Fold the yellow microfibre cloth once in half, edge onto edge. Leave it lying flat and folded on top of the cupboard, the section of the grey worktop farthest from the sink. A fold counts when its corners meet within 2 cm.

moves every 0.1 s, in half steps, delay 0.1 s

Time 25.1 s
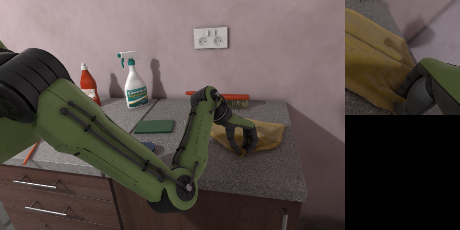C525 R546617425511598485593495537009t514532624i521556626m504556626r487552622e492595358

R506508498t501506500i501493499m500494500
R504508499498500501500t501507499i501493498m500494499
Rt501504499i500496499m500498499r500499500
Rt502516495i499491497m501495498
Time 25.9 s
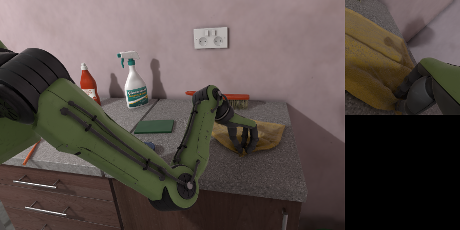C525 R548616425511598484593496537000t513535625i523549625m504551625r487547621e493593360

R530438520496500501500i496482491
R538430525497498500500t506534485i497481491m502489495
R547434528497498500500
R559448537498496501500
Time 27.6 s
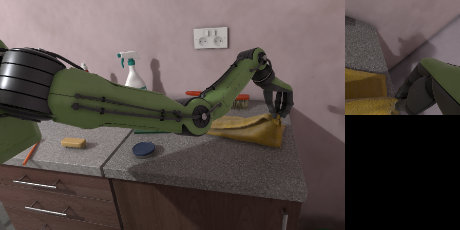C525 R580598445507599485590500544000t513535625i521549625m507551626r487547621e504567390

hold
hold
R500504503
R505520516501496502500
R510540527504494502500
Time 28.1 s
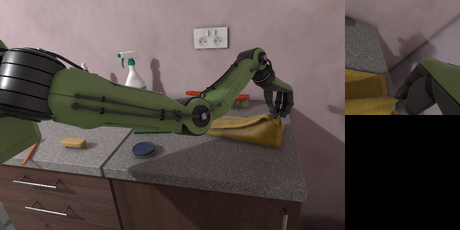C525 R580599445507599485590500544000t513535625i521549625m507551626r487547621e504566391

R510554530504494502500
R508558524502494503500
R507546517502494503500
R504534512503496500500
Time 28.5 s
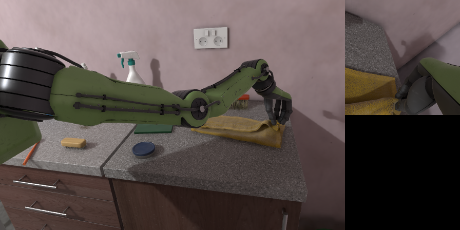C525 R582609451505599488588501548000t513535625i521549625m507551626r487547621e504563395

R502518506
hold
R500500500
hold
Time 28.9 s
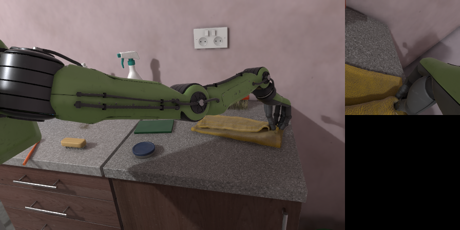C525 R582614452505599489587501550000t513535625i521549625m507551626r487547621e504561397

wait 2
Rt506534485
Rt504525490i499490495m497495496r500505501
Rt502505497i500506500m498507499r500510500
Rt502491500i500513500m498512500r499522502
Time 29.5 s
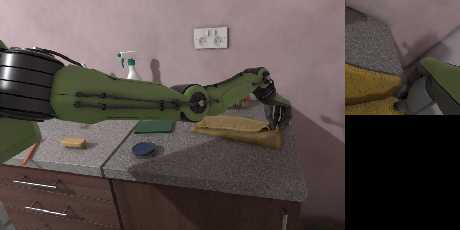C525 R582614452505599489587501549001t513536624i522551626m505554626r487552622e503561397

Rt502488500i499517500m499516500r500517501
Rt502486500i499518499m499513499r500510499
Rt500494500i500509500m499506499r501503498
Rt500499500i500502500m500501500
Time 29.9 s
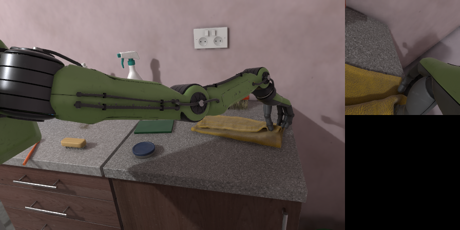C525 R582614452505599489587501549031t515523624i521571625m504570625r487568622e503561397

hold
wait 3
R500496500
R498476501496494495500
R496456498493488490500
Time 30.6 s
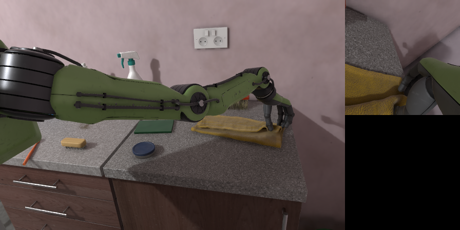C525 R582613452506599489587501550029t515524624i521569625m504569625r488569621e503562396

R478452484486486491500
R460460465478484494500
R443480452474482492500
R436496445476482490500
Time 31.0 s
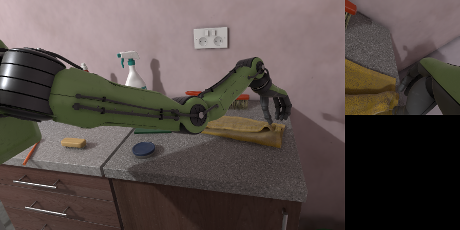C525 R578604448513597480582501558029t515524624i521569625m504569625r488569621e502569391

R431506439476480488500
R431510439476478488500
R449530460483478490500
R475548489490478493500
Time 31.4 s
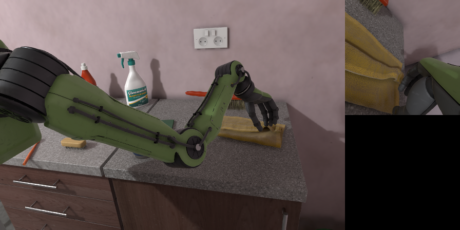C525 R563605435528590466571505571029t515524624i521569625m504569625r488569621e497586374

R498548514496486498500
R511534529500494503500
R519516536501496504500
R521506539502496503500
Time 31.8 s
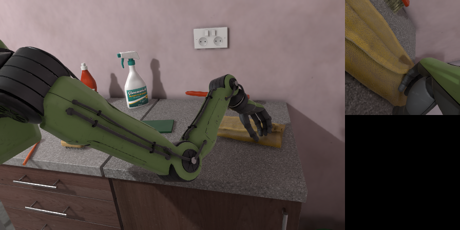C525 R563613438531589466564507577029t515524624i521569625m504569625r488569621e495587377

R521500542505496504500
R519500540505498504500
R521500539504498505500
R522500541502496503500
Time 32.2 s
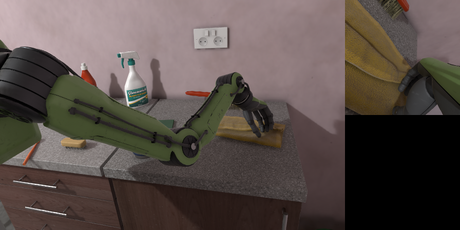C525 R567614445530590469562506578029t515524624i521569625m504569625r488569621e496583384

R521498542504496502500
R521498539504496502500
R521500539504496502500
R521500539507496503500
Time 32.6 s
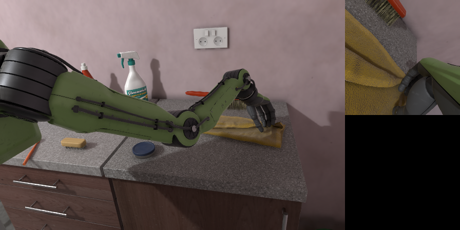C525 R572614454528592472560506580029t515524624i521569625m504569625r488569621e498575393

R519496540507496503500
R517486534507496500500
R510462525506496495500
R499444513505498494500
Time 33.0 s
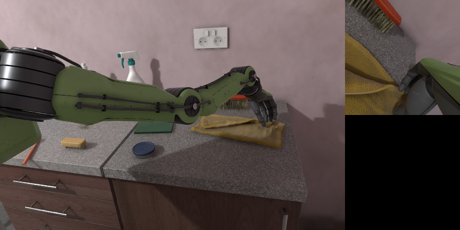C525 R576613462527593477557503582029t515524624i521569625m504569625r488569621e499563401

R470440502502500499500
R436452494496502505500
R411474490494502509500
R401492486494502509500
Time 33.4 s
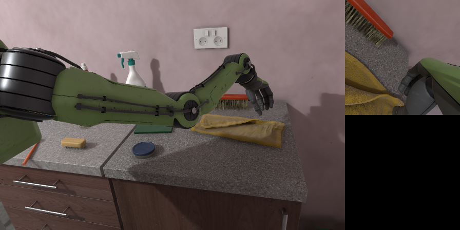C525 R571601463528593478557502582029t515524624i521569625m504569625r488569621e498568399

R398500482497500510500
R399500480500500507500
R397502481503498508500
R397502481501498509500
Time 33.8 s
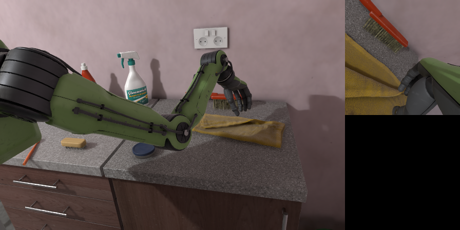C525 R549600460523594477557506582029t515524624i521569625m504569625r488569621e491581394

R398502482503498510500
R402502484503496510500
R413502486503496510500
R430500489501498509500
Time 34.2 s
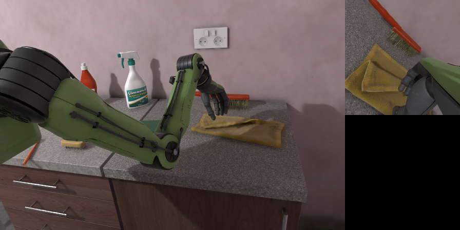C525 R525600456518596480554507584029t515524624i521569625m504569625r488569621e480593389

R460502492
R484502499500500503500
hold
hold
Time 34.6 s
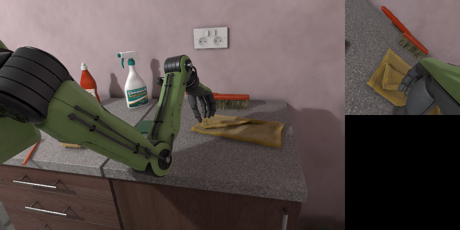C525 R518600455514597481553508584029t515524624i521569625m504569625r488569621e478594389

hold
hold
hold
R499498498
hold
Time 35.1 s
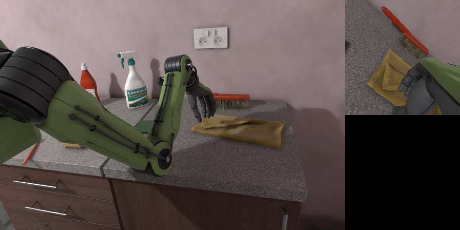C525 R518600455514597481553508584029t515524624i521569625m504569625r488569621e478594389

hold
hold
R498508487496494495500
R497516472495486489500
R497524462492482486500
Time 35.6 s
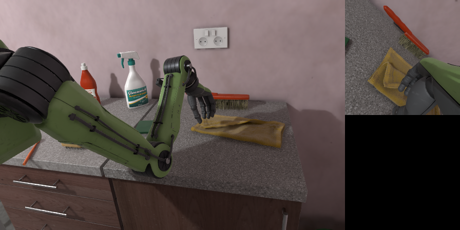C525 R518602452519596480550508586029t515524624i521569625m504569625r488569621e477596386

R498532467491480484500
R499540486492478486500
R500542507496478488500
R503538525499484496500
